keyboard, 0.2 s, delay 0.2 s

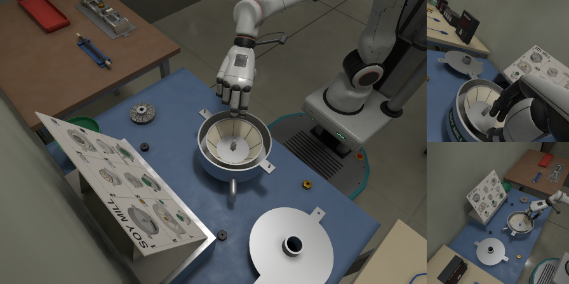R 112 709 616, -2 98 -20, -24 -20 -95, 22, tips 21 42 178, 33 84 178, 9 84 177, -14 57 94, -30 55 85. Base. Camera 888, 3 83 56, 100 -4 0

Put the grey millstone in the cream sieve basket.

> x6
